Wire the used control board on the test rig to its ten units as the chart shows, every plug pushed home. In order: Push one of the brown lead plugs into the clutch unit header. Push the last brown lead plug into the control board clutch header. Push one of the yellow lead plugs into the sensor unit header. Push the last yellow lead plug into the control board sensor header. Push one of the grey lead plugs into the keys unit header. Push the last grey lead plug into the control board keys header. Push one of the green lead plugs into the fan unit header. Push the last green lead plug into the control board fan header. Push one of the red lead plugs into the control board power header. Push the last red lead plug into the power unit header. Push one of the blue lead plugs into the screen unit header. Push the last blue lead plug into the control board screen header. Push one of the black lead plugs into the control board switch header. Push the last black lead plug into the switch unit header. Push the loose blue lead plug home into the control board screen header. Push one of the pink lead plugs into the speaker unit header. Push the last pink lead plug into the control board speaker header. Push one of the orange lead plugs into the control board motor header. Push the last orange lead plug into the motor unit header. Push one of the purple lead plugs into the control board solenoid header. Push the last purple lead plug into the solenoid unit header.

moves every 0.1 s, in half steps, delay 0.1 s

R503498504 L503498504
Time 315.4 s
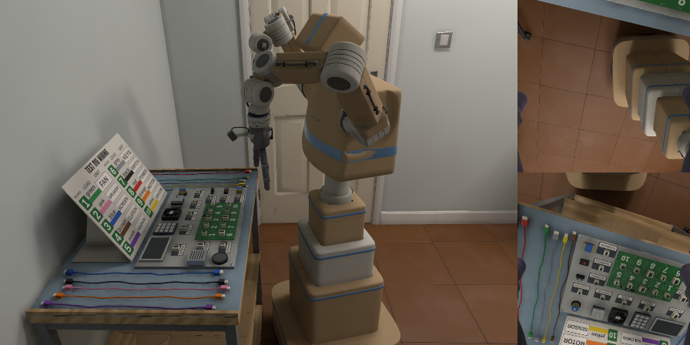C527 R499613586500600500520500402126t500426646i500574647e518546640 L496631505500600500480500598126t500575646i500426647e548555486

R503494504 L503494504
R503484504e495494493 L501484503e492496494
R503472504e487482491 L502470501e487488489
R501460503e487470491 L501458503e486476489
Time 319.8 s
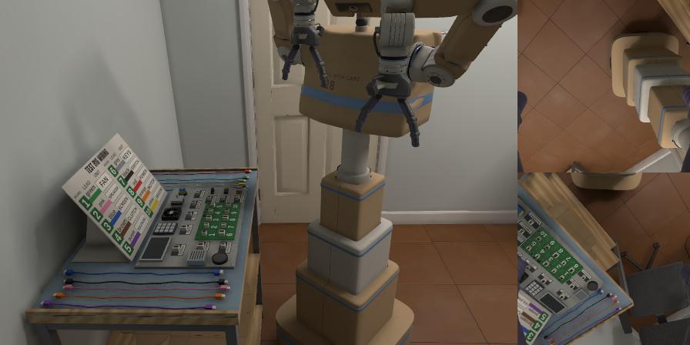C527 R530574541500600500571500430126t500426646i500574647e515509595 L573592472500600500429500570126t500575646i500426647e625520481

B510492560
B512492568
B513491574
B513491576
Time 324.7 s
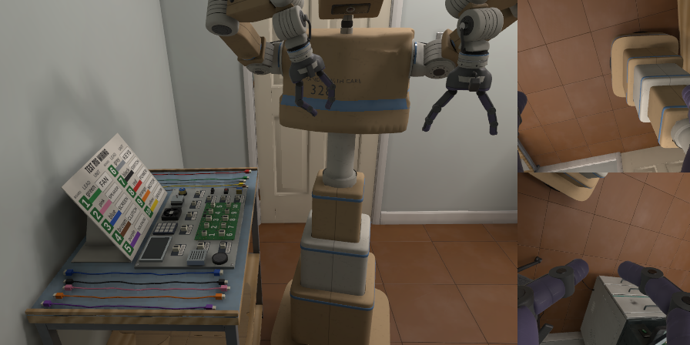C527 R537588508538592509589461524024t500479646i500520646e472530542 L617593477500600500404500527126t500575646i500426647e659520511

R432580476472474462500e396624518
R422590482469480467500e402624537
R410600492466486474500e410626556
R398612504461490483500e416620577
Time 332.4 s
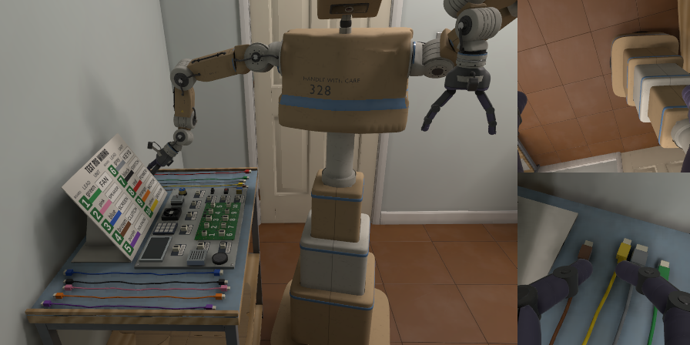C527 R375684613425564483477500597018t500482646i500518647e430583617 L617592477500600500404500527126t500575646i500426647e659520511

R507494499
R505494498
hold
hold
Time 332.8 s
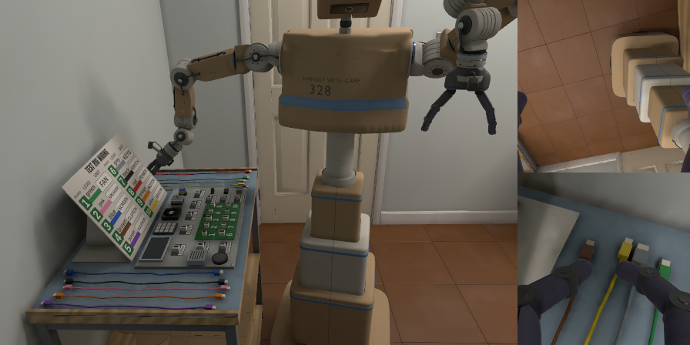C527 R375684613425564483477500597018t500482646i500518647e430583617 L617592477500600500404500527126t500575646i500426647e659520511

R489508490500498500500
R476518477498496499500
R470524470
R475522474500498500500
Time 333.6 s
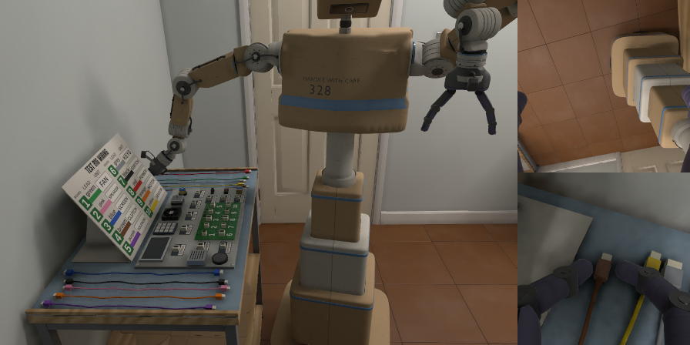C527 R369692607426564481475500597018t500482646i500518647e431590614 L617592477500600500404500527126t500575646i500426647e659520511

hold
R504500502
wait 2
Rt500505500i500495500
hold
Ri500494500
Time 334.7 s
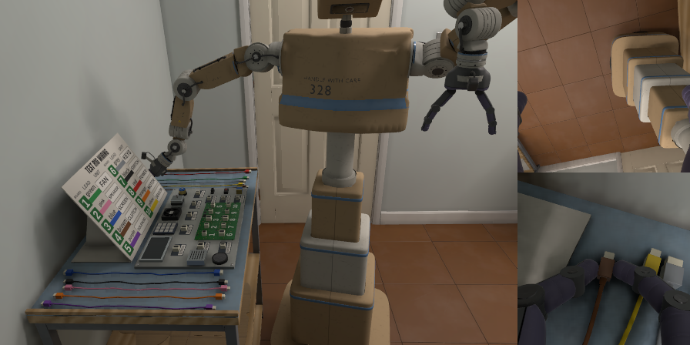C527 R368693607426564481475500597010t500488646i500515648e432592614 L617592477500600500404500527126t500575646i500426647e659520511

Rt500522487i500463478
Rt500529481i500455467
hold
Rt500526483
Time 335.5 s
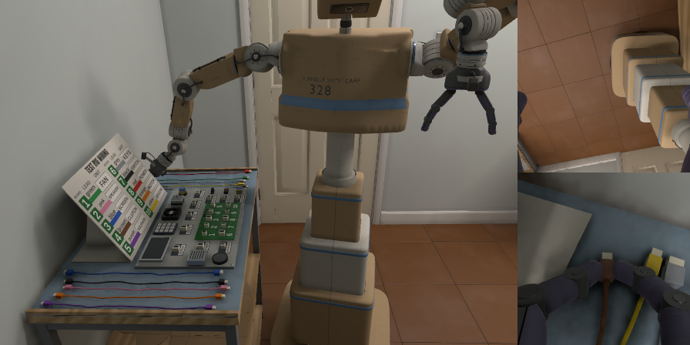C527 R369692607426564481475500597005t500492644i500513646e432592614 L617592477500600500404500527126t500575646i500426647e659520511

R525450539503522481500t500518491i500464478
R539448548504532473500t500516492i500467481
R547452550503540466500t500519490i500464478
R552456543501544461500t500522487i500460474e508412537
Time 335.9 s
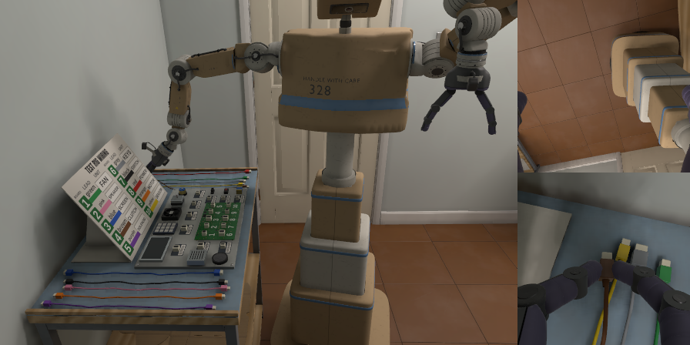C527 R373684614432572492489501599005t500491644i500513647e429576618 L617592477500600500404500527126t500575646i500426647e659520511

R555462533498546459500t500525485i500457470e514430536
R558468522495546460500t500526484i500456468
R559468516492548461500
R556470508490546462500
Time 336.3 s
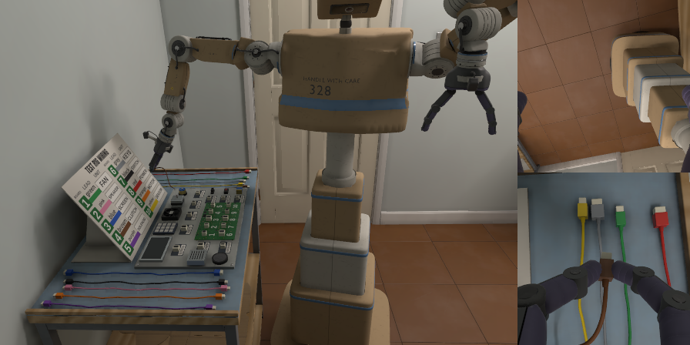C527 R385677621454588509520501598005t500491644i500513646e431560625 L617592477500600500404500527126t500575646i500426647e659520511

R556474503485546462500
R554478495482546464500
R554480491481546466500
R552484485478546467500
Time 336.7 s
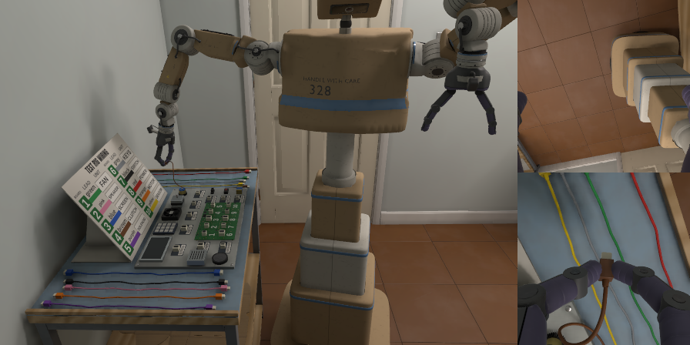C527 R397672621482598509551501586005t500491644i500513646e434555628 L617592477500600500404500527126t500575646i500426647e659520511

R551488478476548468500
R547490472472546471500
R545492466470544474500
R545494462467546477500t500523487i500459472
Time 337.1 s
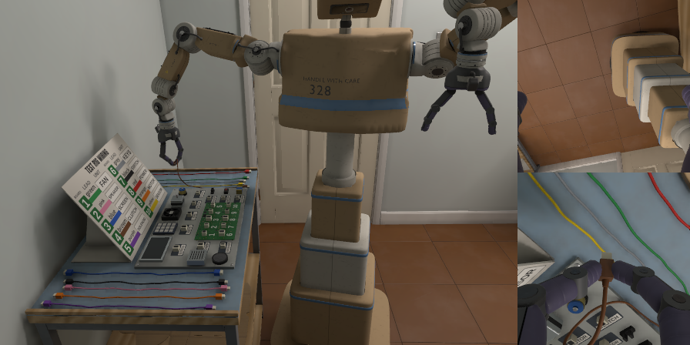C527 R407670616504600495576501565005t500491644i500513646e436553631 L617592477500600500404500527126t500575646i500426647e659520511

R546496460465546481500t500526484i500456467e519514538
R547498458466544483500e525518545
R549498455464546487500
R552502452463546489500
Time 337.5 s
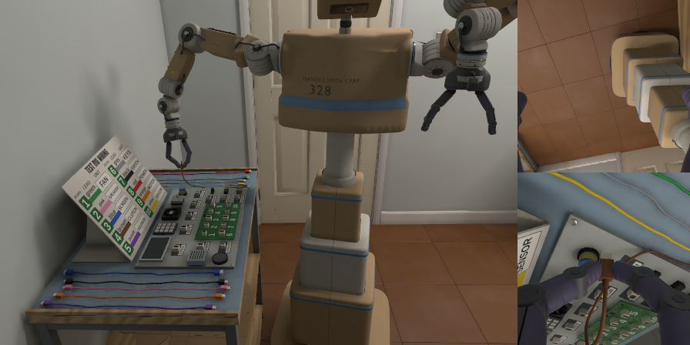C527 R417670607512594469593500537005t500491644i500513646e440555639 L617592477500600500404500527126t500575646i500426647e659520511

R556506449461544492500
R551514454466538497500
R540520468476528499500
R528524480482522500500e558570555 Le500500500
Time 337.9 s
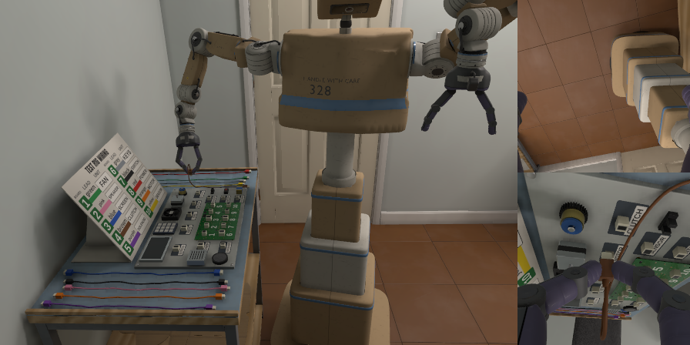C527 R427671595503582443600500506005t500491644i500513646e447562649 L617592477500600500404500527126t500575646i500426647e659520511

R522530486487516500500e580590564
R521532493e570586543
R514524498497502501500e540560518
R507510499e517526506
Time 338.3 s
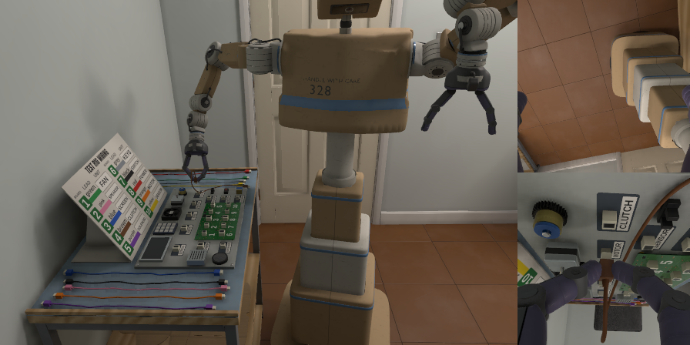C527 R432678592496576436600500495005t500491644i500513646e460578659 L617592478500600500404500527126t500575646i500426647e659520511

R504500502500500500500t500523487i500459471
Rt500518491i500465479
R501496503t500512495i500473486
Rt500510496i500476488
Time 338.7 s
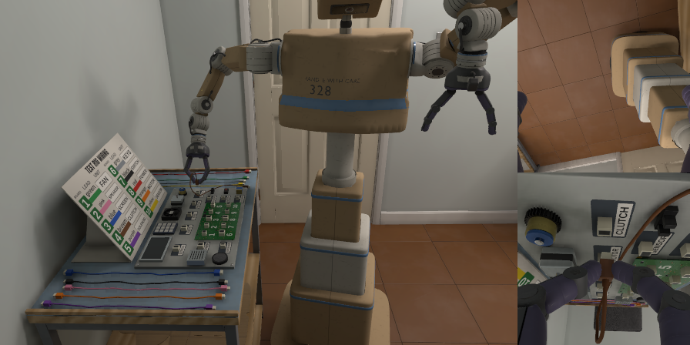C527 R433679591496576435600500494005t500491644i500513646e462581660 L617592477500600500404500527126t500575646i500426647e659520511

hold
hold
hold
hold
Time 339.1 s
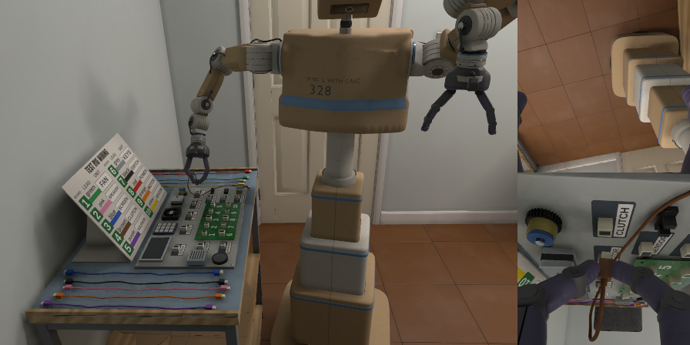C527 R432679591496576435600500494006t500490645i500512647e462581660 L617592477500600500404500527126t500575646i500426647e659520511

hold
R502500501499498502500
R502504501497494505500e512516503
R500508500495492511500e522528506
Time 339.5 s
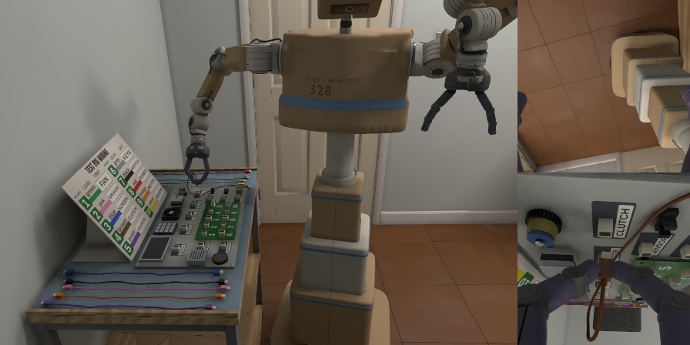C527 R432680591496576435600501496006t500490645i500512647e462581660 L617592477500600500404500527126t500575646i500426647e659520511

R499508502496492509500e521530503
R501508503e513524500
R502508501e510522498
R504510502
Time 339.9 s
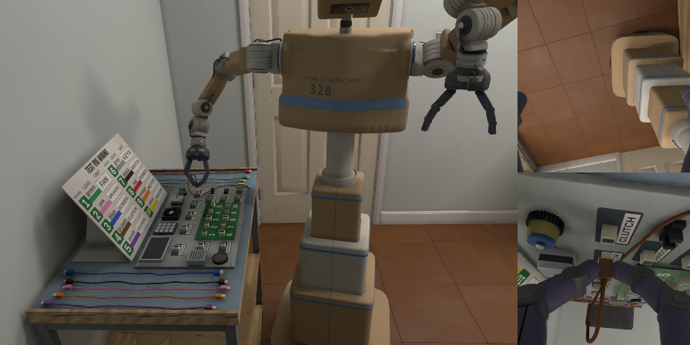C527 R432682591496574433600506500006t500490645i500512647e466587661 L617592477500600500404500527126t500575646i500426647e659520511

R504510502
R504510502e507516499
R502508501e510520498
R502508501e508518497
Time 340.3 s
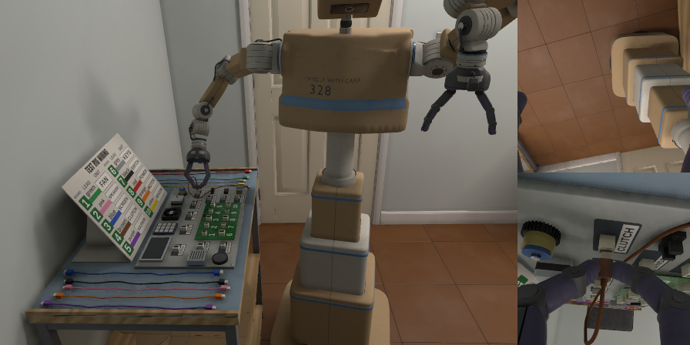C527 R432685591496574433600505500006t500490645i500512646e467590660 L617592477500600500404500527126t500575646i500426647e659520511

R502508501e504512497
R501510498t500514494i500475487e504516495
R501514498500500500500t500517491i500471484e505522494
R503516499t500521489i500468481e505520494
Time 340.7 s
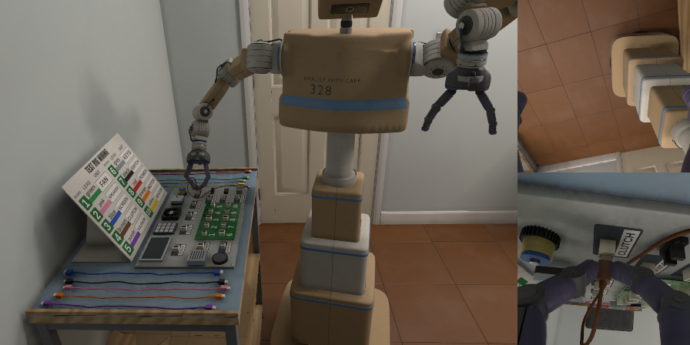C527 R432686591496574433600506500006t500489646i500511646e468593660 L617592477500600500404500527126t500575646i500426647e659520511

R503518499t500524487i500465478e505520494
R502518501t500526485i500462475e503516495
R500514500t500529482i500459470e503514495
Ri500459471
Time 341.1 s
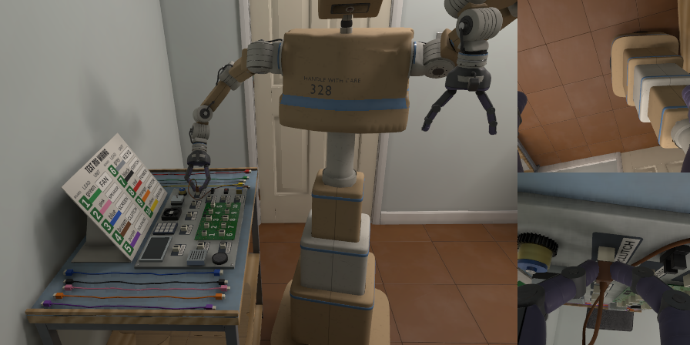C527 R432688591496573432600506500005t500490645i500511645e470596659 L617592477500600500404500527126t500575646i500426647e659520511

R501508503
R501502503
R501498503
R501496503
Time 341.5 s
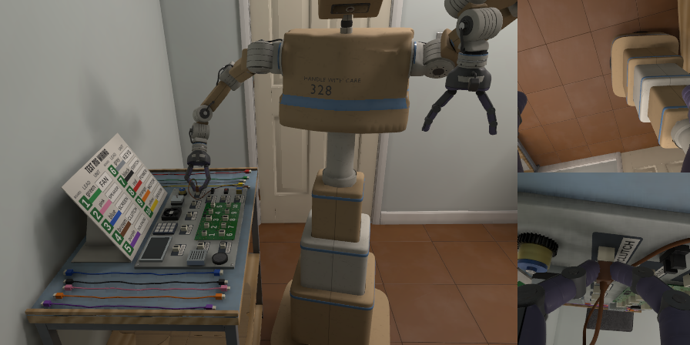C527 R432688591496574433600506500005t500490645i500511645e470596659 L617592477500600500404500527126t500575646i500426647e659520511

R501496503
hold
Rt500525485i500463476
Rt500520490i500470484
Rt500512495i500482492
Rt500502499i500496499
Rt500499500i500501500
Rt500497500i500503500
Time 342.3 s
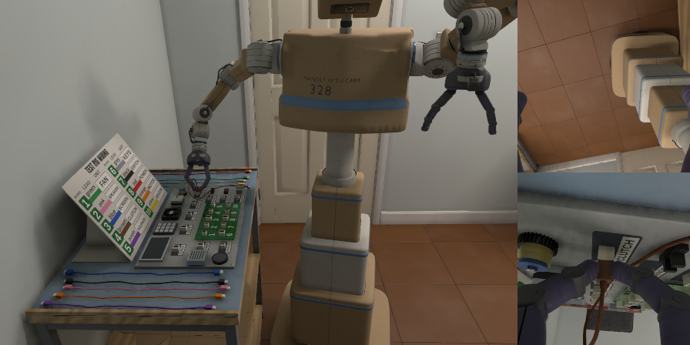C527 R432688591496574433600505500007t500489645i500512646e470596659 L617592477500600500404500527126t500575646i500426647e659520511

Rt500496499i500503499
hold
hold
Rt500498500i500501500
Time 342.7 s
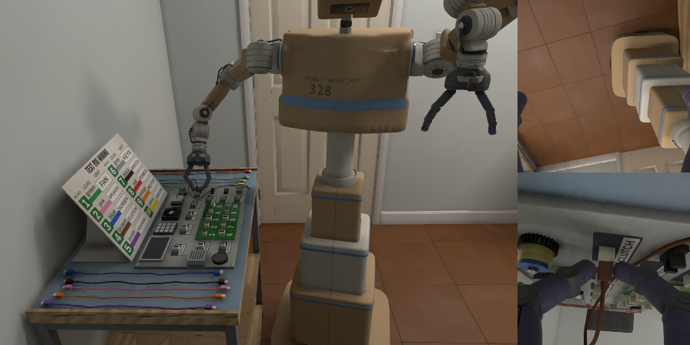C527 R432688591496574433600505500014t500485645i500515645e470596659 L617592477500600500404500527126t500575646i500426647e659520511

R502492505t500498501i500502501
R505478518t500498501i500502501
R507462530500502500500t500498501i500502501
R515446538504506500500e513434529
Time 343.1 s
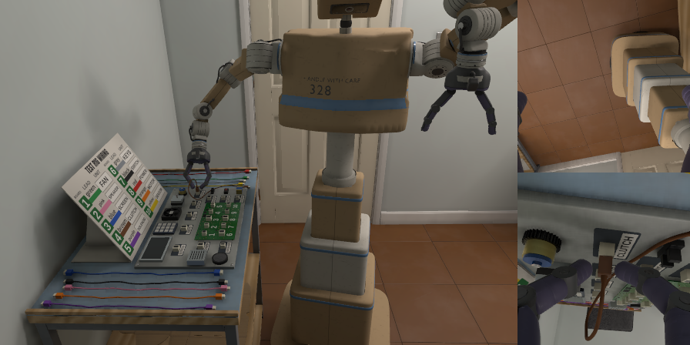C527 R432685593496574433600505500018t500482646i500517646e470594660 L617592477500600500404500527126t500575646i500426647e659520511

R521436535512516497500e506404529
R523432522523530494500i500501500e500394522
R512442512529542490500e482402505
R490464511531546486500e448416479 Le501498498
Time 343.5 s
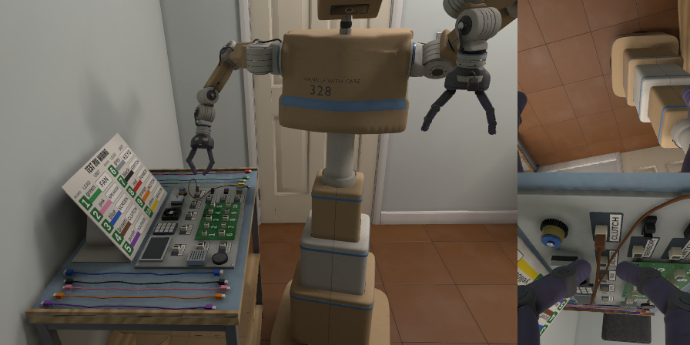C527 R436673600488582444599503484020t500481646i500518646e472577666 L617592478500600500404500527126t500575646i500426647e658520511

R482486509530546484500e429442463
R504502506531546482500e434470461
R529506505530546479500
R541504502528546476500
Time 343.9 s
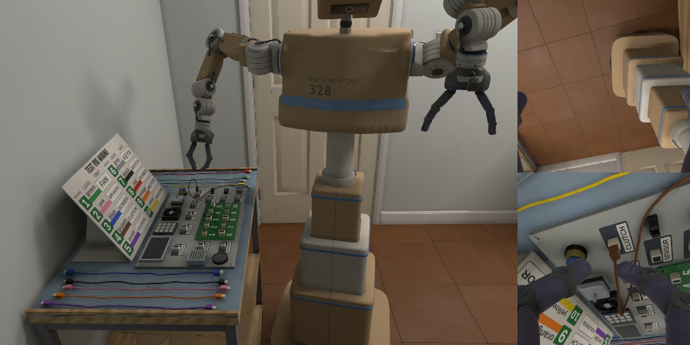C527 R435671602485594469588499453021t500481646i500518646e460564660 L617592477500600500404500527126t500575646i500426647e659520511

R543502499526546475500
R541504498525544472500
R540504500522544468500
R538506501518546467500e457512452
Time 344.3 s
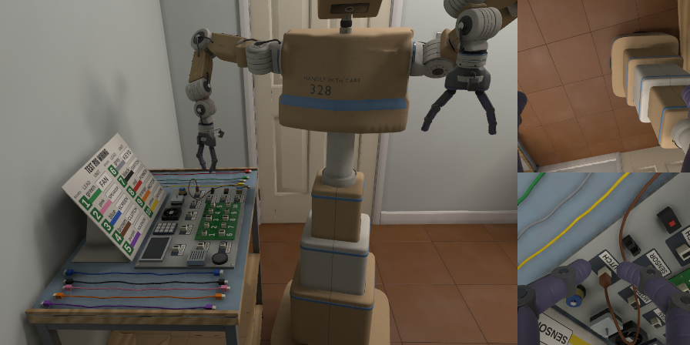C527 R443672602497599490568495427021t500481646i500519646e447562650 L617592477500600500404500527126t500575646i500426647e659520511

R538504501517544466500e467516459
R540504500513544464500e476516468
R539504501511542463500
R538506503507542463500
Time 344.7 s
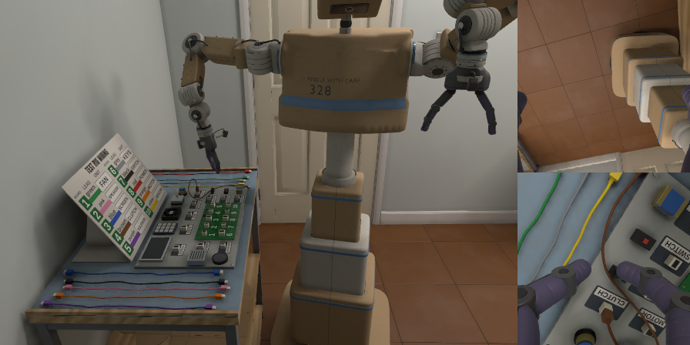C527 R452674602519598498539490409021t500481646i500519646e440565642 L617592477500600500404500527126t500575646i500426647e659520511

R537504502502542463500
R538504503500540464500
R541506502498540463500
R543508503493540463500
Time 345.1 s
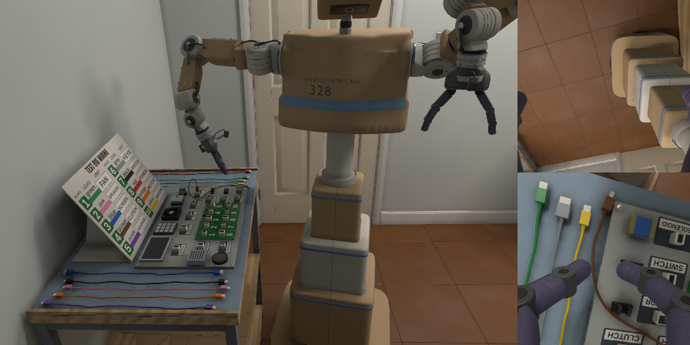C527 R460675602543590491507486401021t500481646i500519646e439566640 L617592477500600500404500527126t500575646i500426647e659520511

R540510504492538467500e509524513
R533510505491532473500e504518506
R528512502491524482500e471490459
R527512504491522482500e445486408
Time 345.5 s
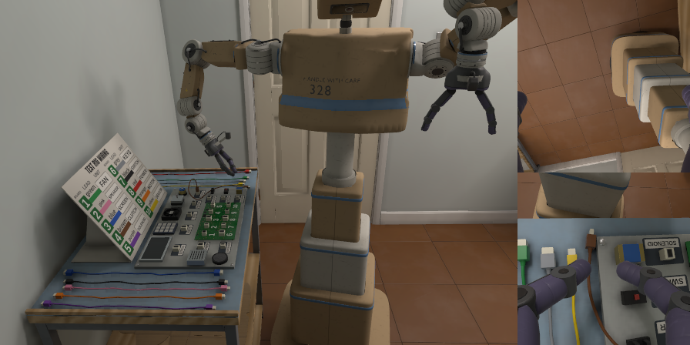C527 R467678602557578473479482404021t500481646i500519646e440570641 L617592478500600500404500527126t500575646i500426647e659520511

R531514504491522482500
R538520505488522483500
R540522504486522482500
R542522505487520485500
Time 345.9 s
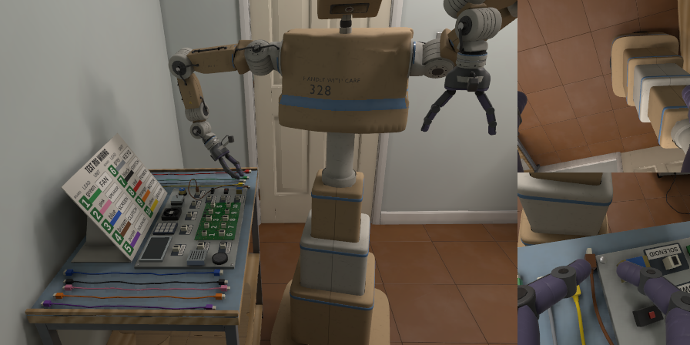C527 R473682602562568461463481409021t500481646i500519646e430574621 L617592477500600500404500527126t500575646i500426647e659520511

R537520502493512492500e511570486
R524516501496506498500e510536503
hold
R504500500
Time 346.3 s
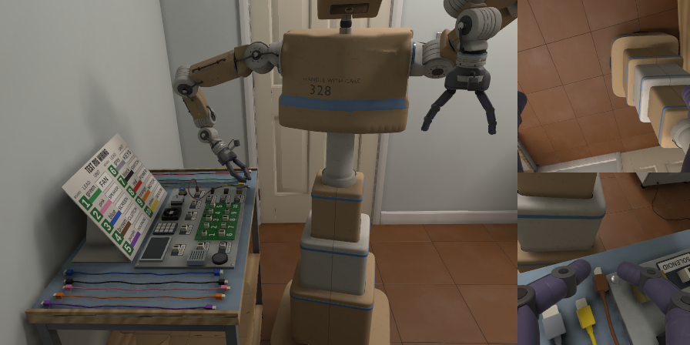C527 R479686603562563453455479413021t500481646i500519646e431589615 L617592477500600500404500527126t500575646i500426647e659520511

hold
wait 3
R501498503
hold
hold
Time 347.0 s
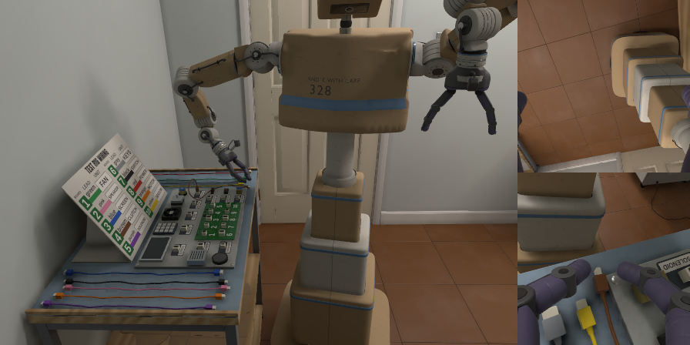C527 R479686603562563453455479413021t500481646i500519646e431589615 L617592477500600500404500527126t500575646i500426647e659520511

Rt500501500i500498500
R502502501t500504499i500495499
R502506501501500498500t500501500i500500501
R504510500503500499500t500506498i500492497
R504510500503500499500t500499501i500501501
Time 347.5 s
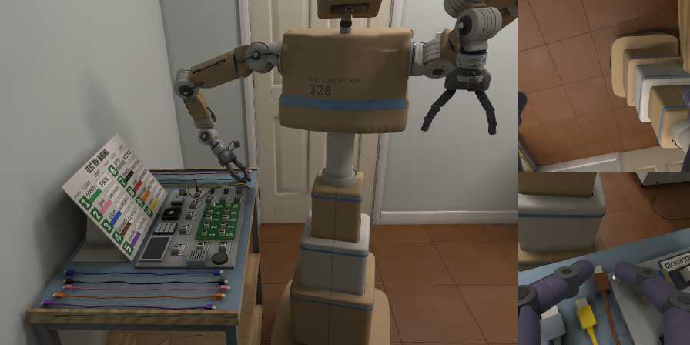C527 R479687602563563453455480413016t500483645i500516646e432590615 L617592477500600500404500527126t500575646i500426647e659520511

R503510499503500499500
R502510501503500499500
R502508501503500499500e502502505
R501508503i500501500
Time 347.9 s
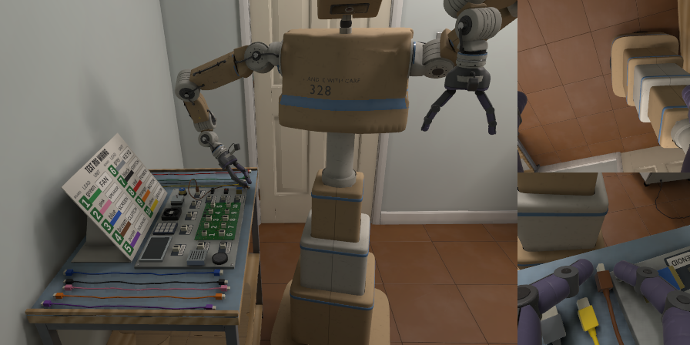C527 R479690602563563455455482412017t500483646i500516647e432593614 L617592477500600500404500527126t500575646i500426647e659520511

R501510503
R504510502
R502496501
hold
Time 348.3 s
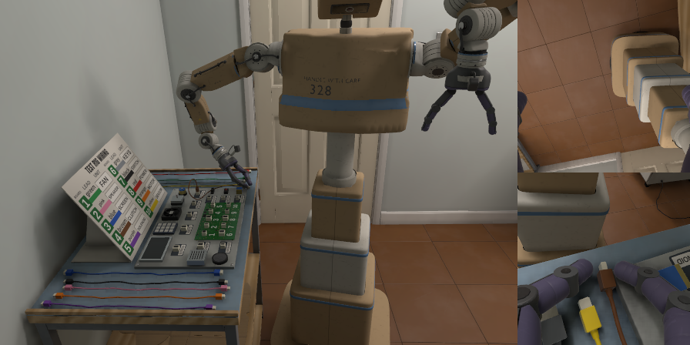C527 R480691602564563455455482412017t500483646i500517646e433594615 L617592477500600500404500527126t500575646i500426647e659520511

hold
hold
hold
hold
R505498509
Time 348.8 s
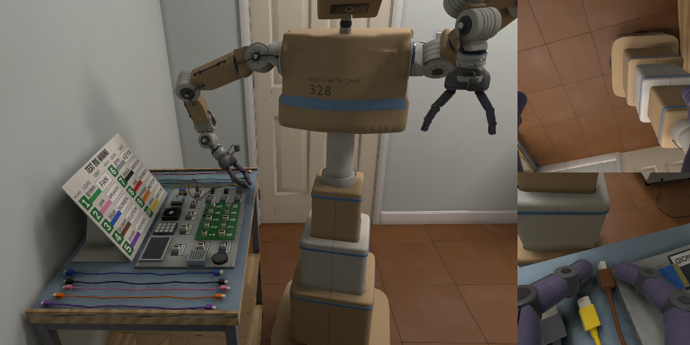C527 R479691602563563455455482412018t500483646i500517647e433593615 L617592477500600500404500527126t500575646i500426647e659520511

R505500518
R507500521
R507498521e505502513
R507498521e504500515
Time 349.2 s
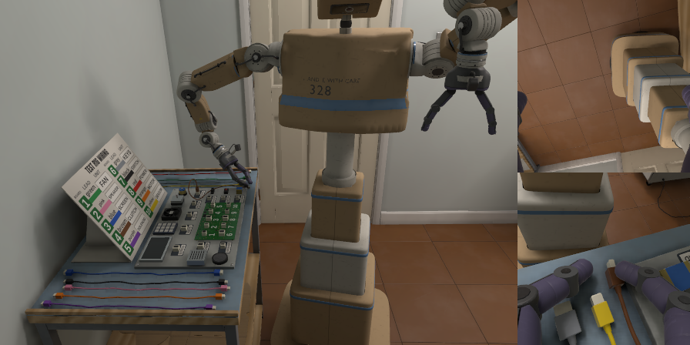C527 R480691605563563455455482412018t500483646i500517647e433594616 L617592477500600500404500527126t500575646i500426647e659520511

R506498521
R504496511
R501492503
hold
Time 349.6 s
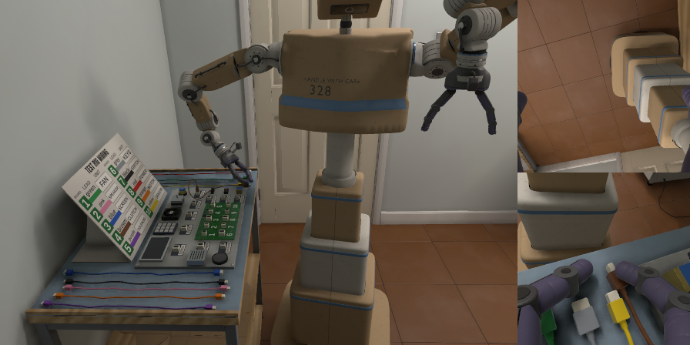C527 R481691608563563455455482412018t500483646i500517647e434595618 L617592477500600500404500527126t500575646i500426647e659520511

hold
hold
hold
hold
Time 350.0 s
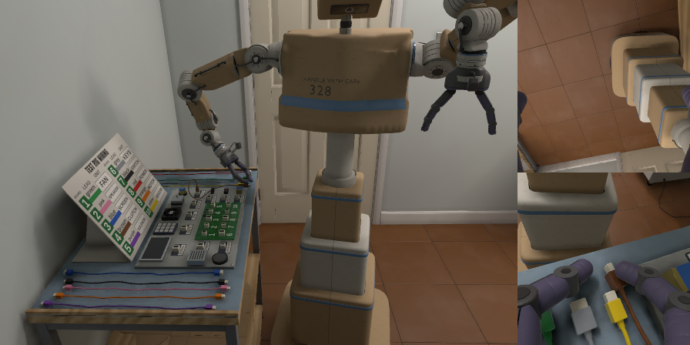C527 R480690608563563455455482412018t500483646i500517647e434594618 L617592477500600500404500527126t500575646i500426647e659520511

hold
hold
hold
hold
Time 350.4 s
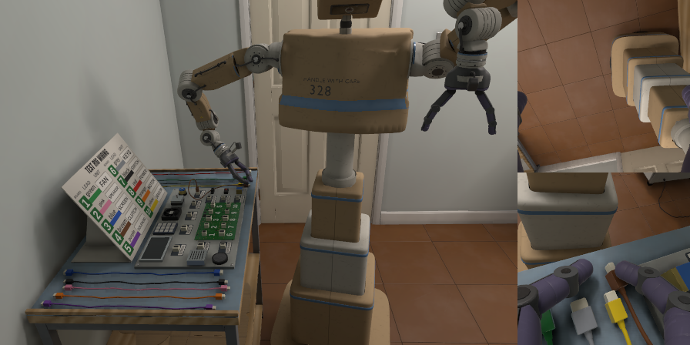C527 R480690608563563455455482412018t500483646i500517647e434594618 L617592477500600500404500527126t500575646i500426647e659520511

hold
hold
hold
hold
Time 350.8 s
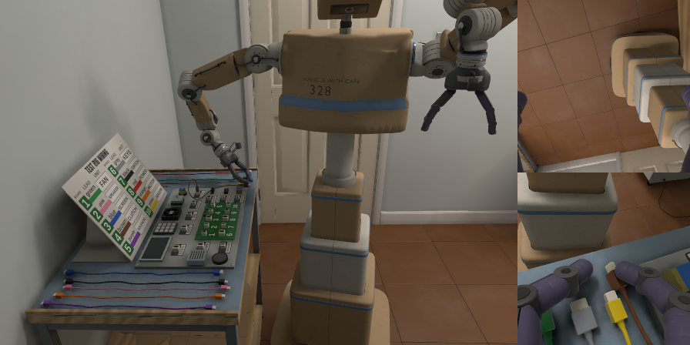C527 R480690608563563455455482412018t500483646i500517647e434594618 L617592477500600500404500527126t500575646i500426647e659520511

hold
hold
hold
hold
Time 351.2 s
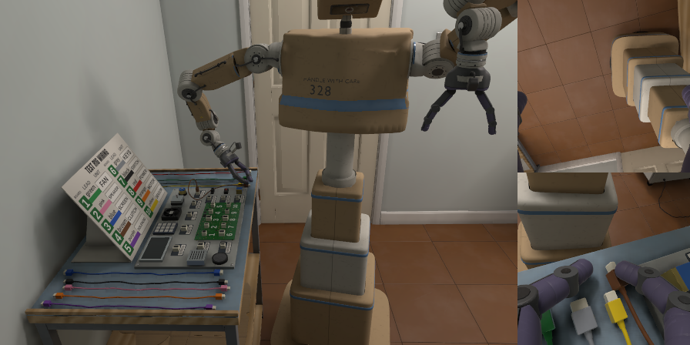C527 R480690608563563455455482412018t500483646i500517647e434594618 L617592477500600500404500527126t500575646i500426647e659520511

hold
hold
hold
hold
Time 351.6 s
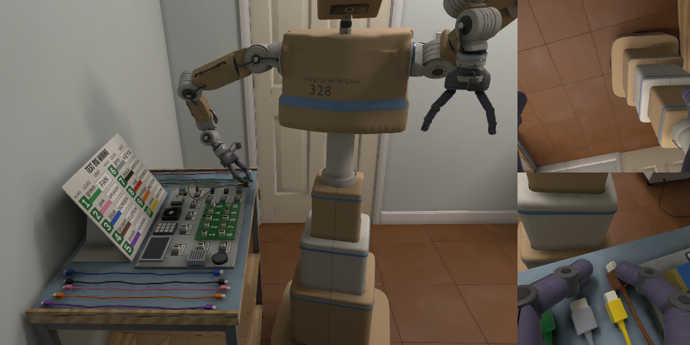C527 R480690608563563455455482412018t500483646i500517647e434594618 L617592477500600500404500527126t500575646i500426647e659520511

hold
hold
hold
hold
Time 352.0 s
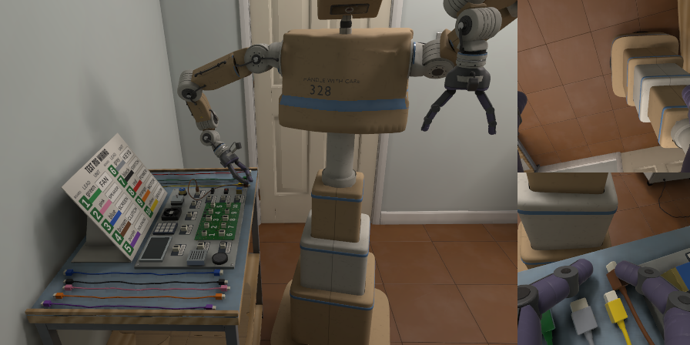C527 R480690608563563455455482412018t500483646i500517647e434594618 L617592477500600500404500527126t500575646i500426647e659520511

hold
hold
R502498501502498501500t500499500i500501500
R499500497507482499500e488472492
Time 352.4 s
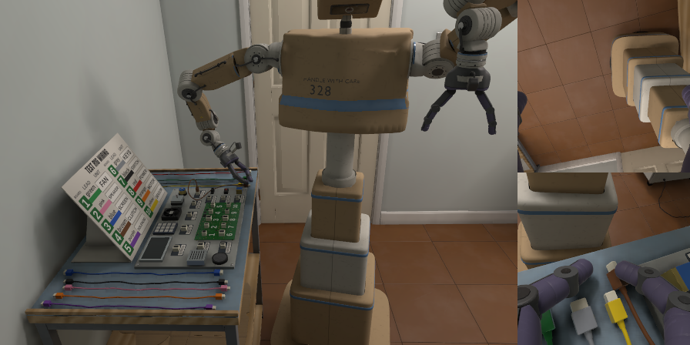C527 R480690608563563456456483412018t500483646i500517647e433594618 L617592477500600500404500527126t500575646i500426647e659520511

R495498493513466495500
R495496488517454493500e481452480
R495494488518452495500e485466477
R494492490515460496500
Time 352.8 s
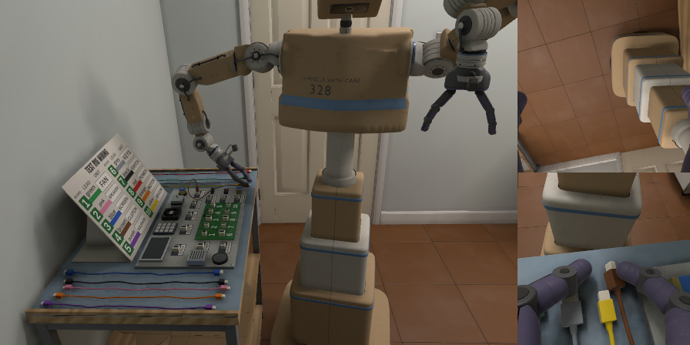C527 R480691607573564477477491403020t500482646i500518647e431587615 L617592477500600500404500527126t500575646i500426647e659520511

R494494490512468497500
R495496493512474499500
R496500494506484501500
R499506497
